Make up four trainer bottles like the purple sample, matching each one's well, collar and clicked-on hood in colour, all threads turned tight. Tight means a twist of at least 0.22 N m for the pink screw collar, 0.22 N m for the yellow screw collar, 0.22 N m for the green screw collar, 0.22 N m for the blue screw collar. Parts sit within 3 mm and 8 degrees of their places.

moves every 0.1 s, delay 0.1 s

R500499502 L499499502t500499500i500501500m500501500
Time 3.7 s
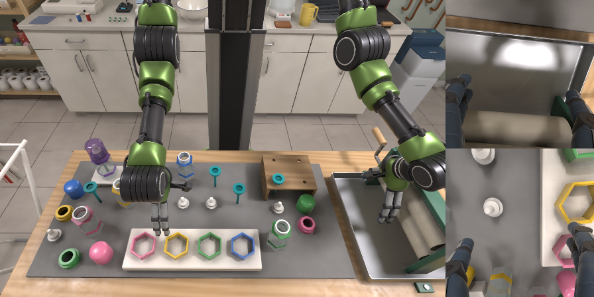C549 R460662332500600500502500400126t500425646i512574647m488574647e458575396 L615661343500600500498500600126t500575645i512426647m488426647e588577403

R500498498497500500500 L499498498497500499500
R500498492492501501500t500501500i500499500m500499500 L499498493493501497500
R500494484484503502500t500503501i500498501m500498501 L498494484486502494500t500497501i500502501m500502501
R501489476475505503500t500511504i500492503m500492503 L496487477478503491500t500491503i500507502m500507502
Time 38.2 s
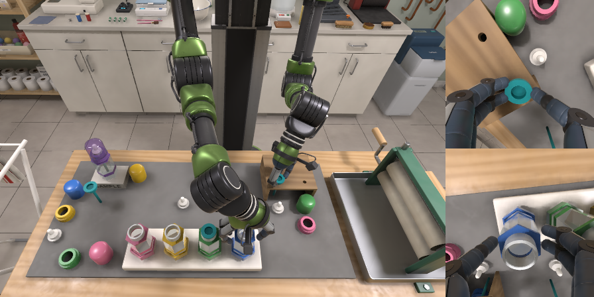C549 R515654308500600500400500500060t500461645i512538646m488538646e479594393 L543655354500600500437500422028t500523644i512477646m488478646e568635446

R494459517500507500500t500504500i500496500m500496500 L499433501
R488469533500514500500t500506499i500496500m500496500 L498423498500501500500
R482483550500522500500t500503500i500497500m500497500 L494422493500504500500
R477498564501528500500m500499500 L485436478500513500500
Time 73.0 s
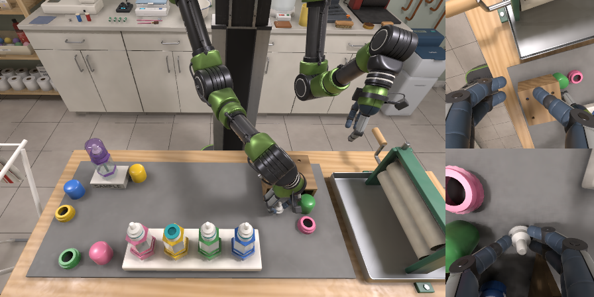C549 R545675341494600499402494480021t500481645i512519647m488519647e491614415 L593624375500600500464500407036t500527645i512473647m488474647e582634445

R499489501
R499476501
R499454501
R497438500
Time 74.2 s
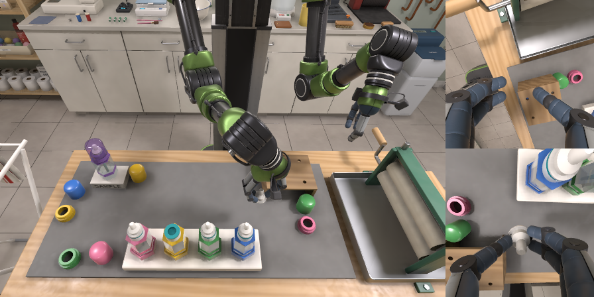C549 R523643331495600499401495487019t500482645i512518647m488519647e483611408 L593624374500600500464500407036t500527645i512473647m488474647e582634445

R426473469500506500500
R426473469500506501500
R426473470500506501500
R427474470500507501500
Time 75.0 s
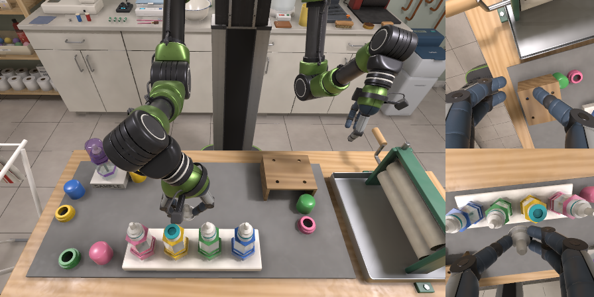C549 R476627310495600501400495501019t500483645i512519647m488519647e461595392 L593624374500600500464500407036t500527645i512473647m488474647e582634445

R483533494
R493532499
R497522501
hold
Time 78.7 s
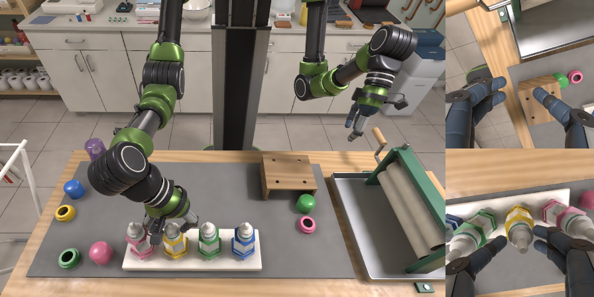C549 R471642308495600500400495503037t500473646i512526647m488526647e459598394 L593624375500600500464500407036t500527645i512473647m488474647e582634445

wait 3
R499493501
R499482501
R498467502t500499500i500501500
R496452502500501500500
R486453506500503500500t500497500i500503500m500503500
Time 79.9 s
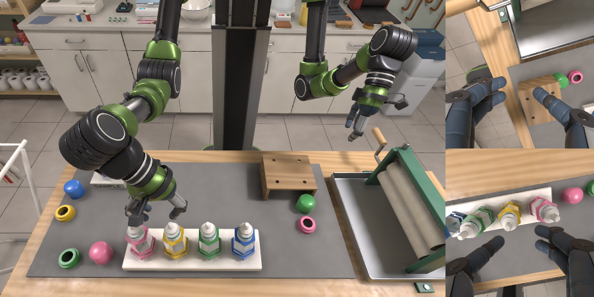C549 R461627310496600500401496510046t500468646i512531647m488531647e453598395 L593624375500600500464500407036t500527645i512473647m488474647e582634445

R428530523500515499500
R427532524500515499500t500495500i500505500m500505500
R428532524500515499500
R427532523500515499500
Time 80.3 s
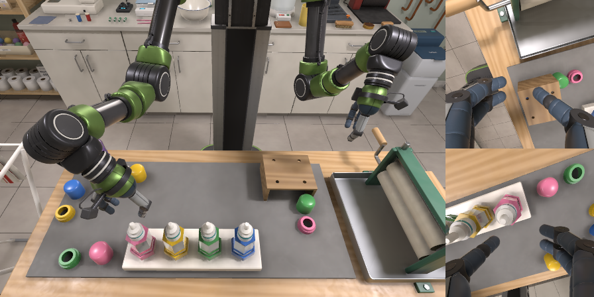C549 R441635316497600501403497524057t500463646i512536647m488536647e445604401 L593624375500600500464500407036t500527645i512473647m488474647e582634445

R427532523500515499500 L500500501
R427532523500515499500
R428533524500515499500
R427532523499515500500
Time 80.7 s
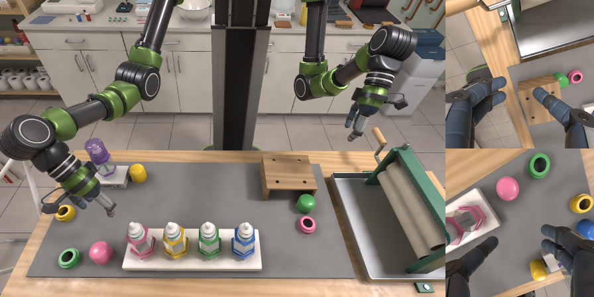C549 R415647323499600501409499541060t500461646i512537647m488538647e433607408 L593624374500600500464500407036t500527645i512473647m488474647e582634445

R427532523499515500500
R430532523499514500500
R435534521499513500500
R447533518499511500500
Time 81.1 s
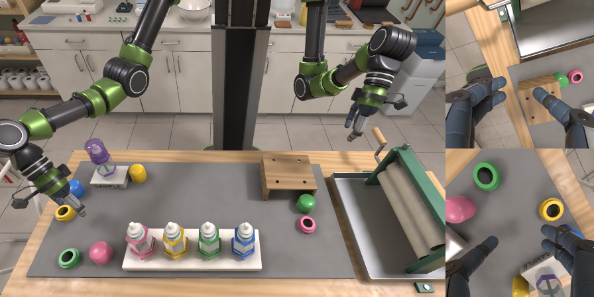C549 R395656329500600501416500554060t500461646i512537647m488538647e425607412 L593624375500600500464500407036t500527645i512473647m488474647e582634445

R464530513
R480522508499504501500
R492513505500502501500
hold
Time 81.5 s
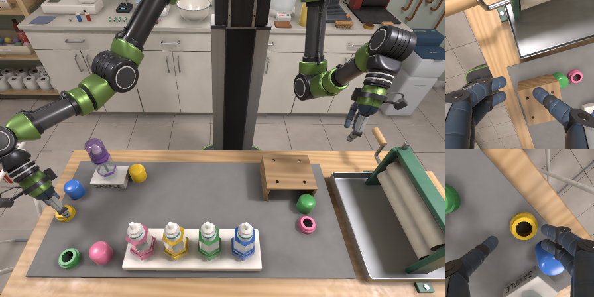C549 R381667333501600500421500562060t500461646i512537647m488538647e418603413 L593624374500600500464500407036t500527645i512473647m488474647e582634445

hold
hold
hold
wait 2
R502498500
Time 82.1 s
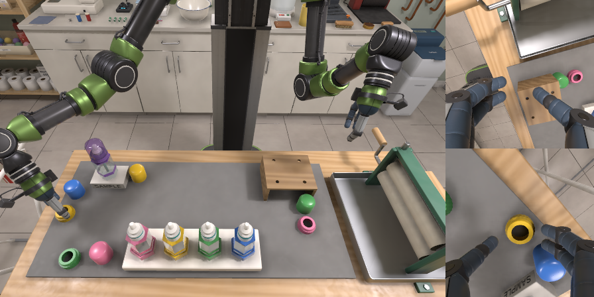C549 R380668333500600500422500562060t500461646i512537647m488538647e418603413 L593624374500600500464500407036t500527645i512473647m488474647e582634445

hold
hold
hold
R501506501
R501513501499500500500
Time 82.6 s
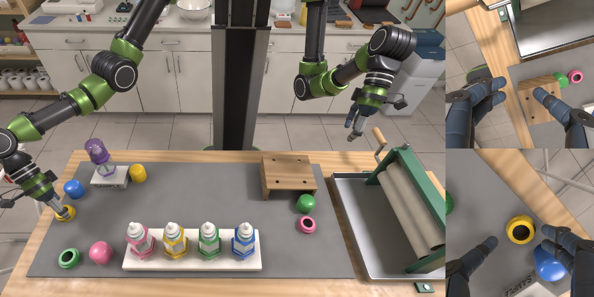C549 R380668333500600500422500562060t500461646i512537647m488538647e418603413 L593624374500600500464500407036t500527645i512473647m488474647e582634445

R501518501
R501519501t500504500i500496500m500496500
R501517501t500505500i500495500m500495500
R501513501t500505500i500495500m500495500
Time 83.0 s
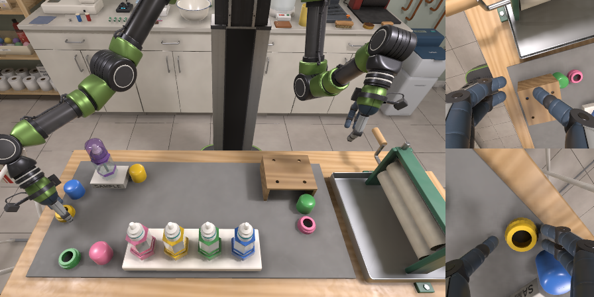C549 R380673333500600500422500562057t500462646i512536647m488536647e418602413 L593624374500600500464500407036t500527645i512473647m488474647e582634445

R501508502t500505500i500495500m500495500
Rt500505500i500495500m500495500
Rt500506498i500495499m500495499
Rt500515496i500489498m500489498
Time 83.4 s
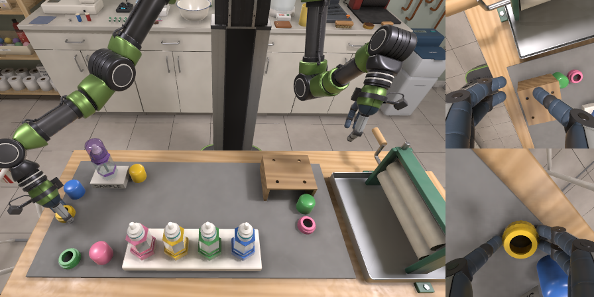C549 R380676333500600500422500562047t500468646i512531647m488531647e417601412 L593624374500600500464500407036t500527645i512473647m488474647e582634445

Rt500523492i500483495m500482495
Rt500521494m500483496
R501497501t500519495i500484496
R501488501t500518495m500484496
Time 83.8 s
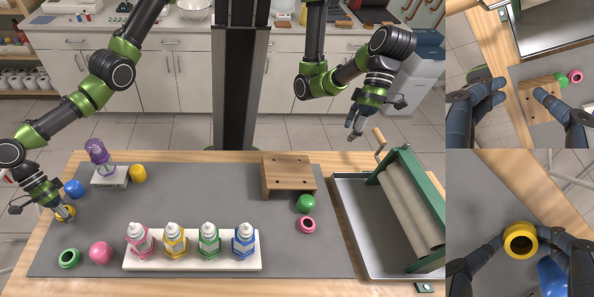C549 R380676333500600500422500562044t500470644i512530646m488531646e417601412 L593624374500600500464500407036t500527645i512473647m488474647e582634445

R501474501t500517496i500485497
R504455500500499500500i500486497m500485497
R509441499500497500500
R525439494500492500500t500516496m500486497
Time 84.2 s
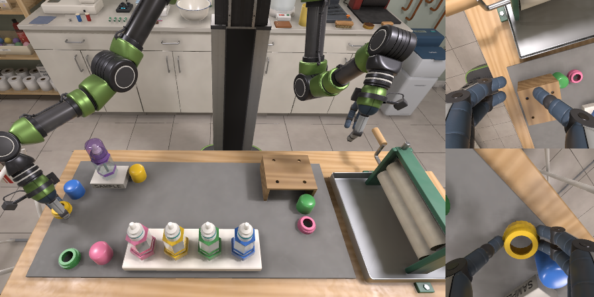C549 R381665333500600499421500562044t500470645i512530646m488531647e419604413 L593624374500600500464500407036t500527645i512473647m488474647e582634445

R542446490500486500500
R558456485500480500500i500487497
R569462481500476500500
R574466480500474500500t500515496
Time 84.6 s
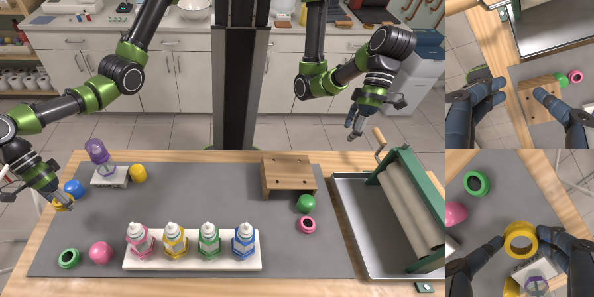C549 R393652329500600499413500549044t500470645i512530646m488531647e423605412 L593624375500600500464500407036t500527645i512473647m488474647e582634445

R577467479499474500500
R577467480496477500500
R577468480492479501500
R577468481490482501500
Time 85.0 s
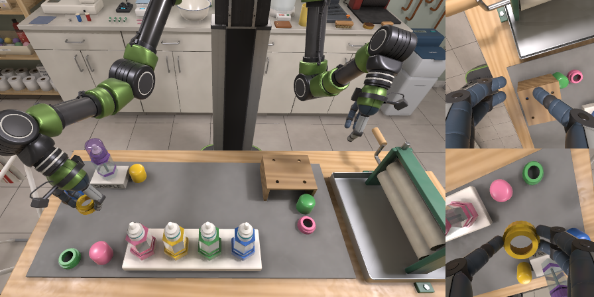C549 R417641322500600497403500524044t500470645i512530646m488531647e432605407 L593624374500600500464500407036t500527645i512473647m488474647e582634445

R577468481488483500500
R576469481488483500500
R576469480488483500500
R576468480489482500500
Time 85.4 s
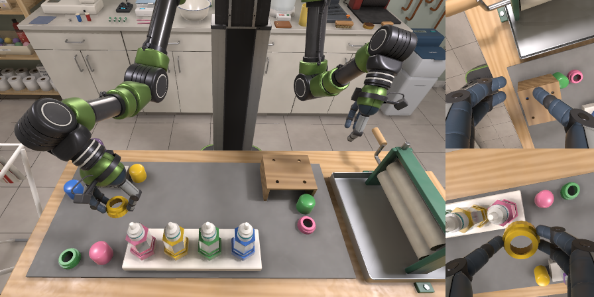C549 R444631315501598483400501503044t500470645i512530646m488531647e446607404 L593624375500600500464500407036t500527645i512473647m488474647e582634445

R574470480490481500500
R566482483495480501500
R554498486501480502500
R535521490508481503500
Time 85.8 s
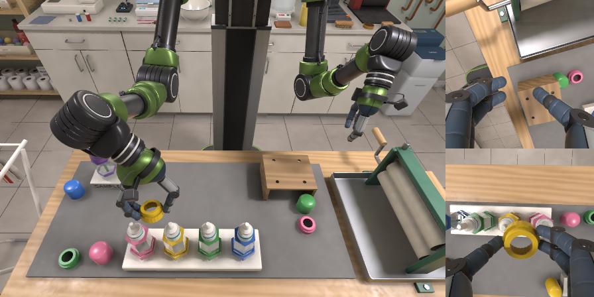C549 R466624309504597477402500481044t500470645i512530646m488531647e455603398 L593624375500600500464500407036t500527645i512473647m488474647e582634445

R519539494513482504500
R508544497516483505500
R502538499517484505500
R501524501513488504500
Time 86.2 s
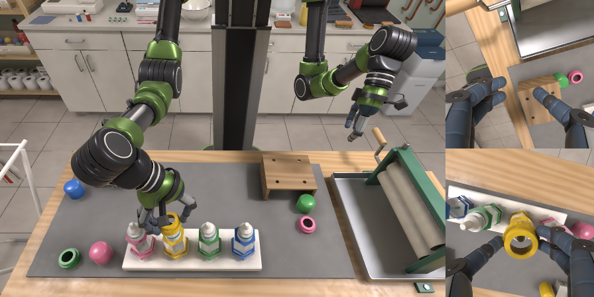C549 R471635307503599490406499465044t500470645i512530646m488531647e457596393 L593624374500600500464500407036t500527645i512473647m488474647e582634445

R501511502508492502500
hold
R500500503
hold
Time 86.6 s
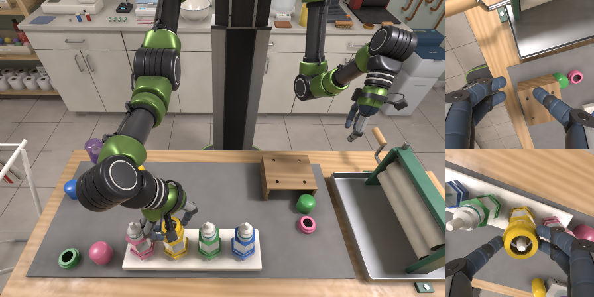C549 R471640307500600500410500457044t500470645i512530646m488531647e459585387 L593624374500600500464500407036t500527645i512473647m488474647e582634445

hold
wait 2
R499499502
R498499503
hold
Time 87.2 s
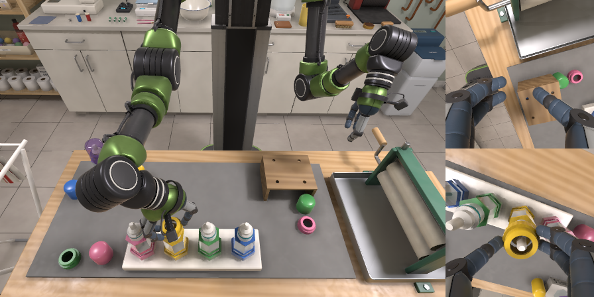C549 R471640307500600500410500456044t500470645i512530646m488531647e459584387 L593624374500600500464500407036t500527645i512473647m488474647e582634445

hold
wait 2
Rt500520494i500482495m500482495
R500499503t500523493i500480494m500480494
R500500503m500479494
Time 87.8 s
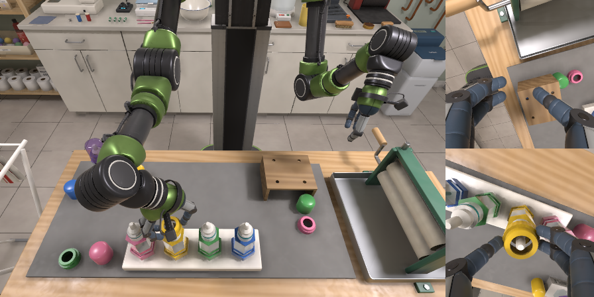C549 R470640308500600500410500456043t500470645i512530646m488530646e458585387 L593624374500600500464500407036t500527645i512473647m488474647e582634445

R500503503t500524493
R500505502
R500505502
R500504502
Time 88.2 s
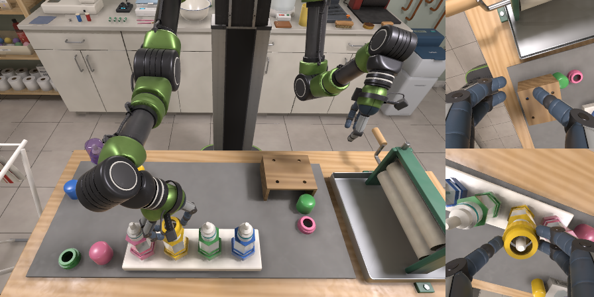C549 R470641308500600500410500456043t500470645i512530646m488530646e458585387 L593624374500600500464500407036t500527645i512473647m488474647e582634445

R500504502
R500504501
R500505501
R500505501
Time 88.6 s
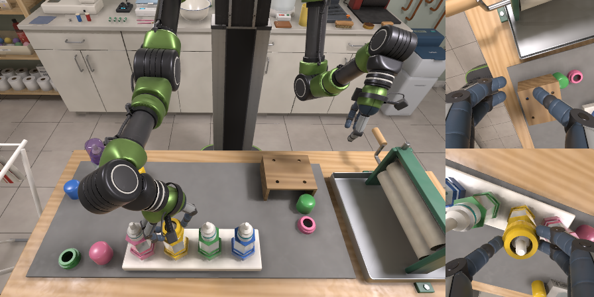C549 R470643308500600500410500456043t500470645i512530646m488530646e458585387 L593624374500600500464500407036t500527645i512473647m488474647e582634445

R500505502
R500505502
R500505502
R500505502
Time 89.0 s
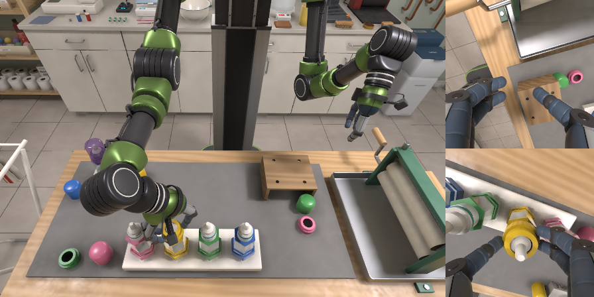C549 R471645308500600500410500456043t500470645i512530646m488530646e458585387 L593624374500600500464500407036t500527645i512473647m488474647e582634445

hold
hold
hold
R500500502500520500500
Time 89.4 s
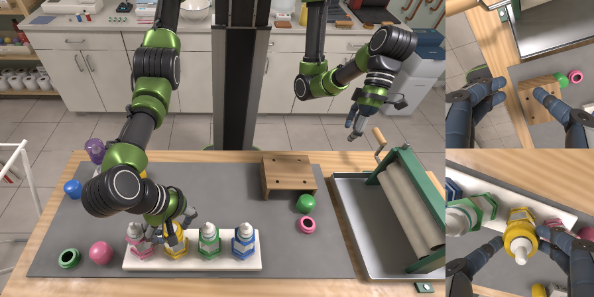C549 R470646308500600500410500456043t500470645i512530646m488530646e458584387 L593624375500600500464500407036t500527645i512473647m488474647e582634445

R500500501500541500500t500521494i500482495m500482495
R500500502500557500500t500519495i500484496m500483495
R500500502500563499500t500517496i500485497m500484496
R500500502499566499500t500516496m500485496
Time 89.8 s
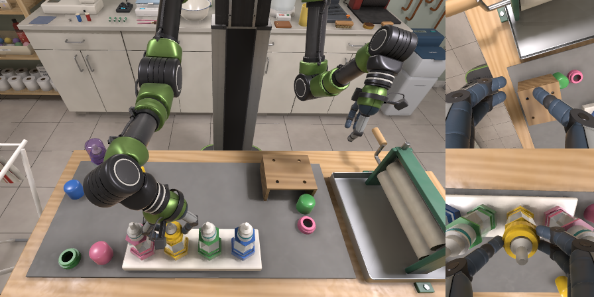C549 R470646307499600500400499505043t500470645i512530646m488530646e458598394 L593624375500600500464500407036t500527645i512473647m488474647e582634445

R500499501499566499500i500486497
R501499501499567499500i500487497m500486497
R501499501499567499500t500516497
R501499501499567499500
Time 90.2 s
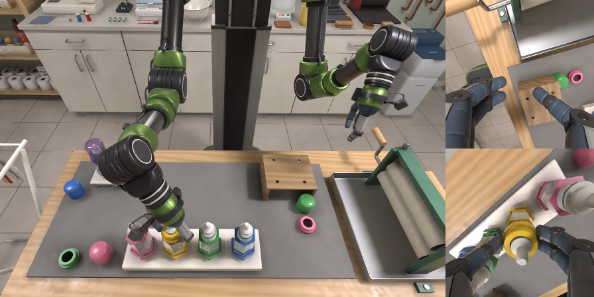C549 R470646307499600501422499563044t500469645i512530646m488530646e459607402 L593624374500600500464500407036t500527645i512473647m488474647e582634445

R501499501498563499500t500515497
R501499500498545500500i500488497m500487497
Rt500511498i500491498m500490498
R501499500499508500500t500504499i500497499m500497499
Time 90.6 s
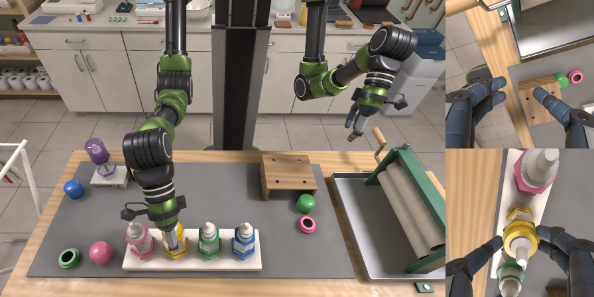C549 R470646307500600500472500596044t500469645i512530646m488530646e463613407 L593624375500600500464500407036t500527645i512473647m488474647e582634445

R500499501500495500500t500499500i500501500m500501500
R500499501500476500500t500498500i500502500m500502500
R500499501500458500500t500497500i500503500m500503500
R500499501500444500500t500496500i500504500m500504500
